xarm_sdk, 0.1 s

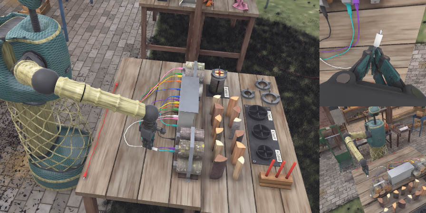R 842 -425 170, -3 1 -100, -23 -97 -1, 5. Base. Camera 1082 -1440 1405, -14 72 -68, 97 22 5
arm.set_servo_cartesian([842.0, -424.5, 170.2, -179.7, 1.7, -13.5])
arm.set_gripper_position(41)
base.move(0.0, 0.0, 0.0)

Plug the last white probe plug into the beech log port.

arm.set_servo_cartesian([879.5, -438.5, 136.6, -179.6, 0.6, -3.5])
arm.set_gripper_position(0)
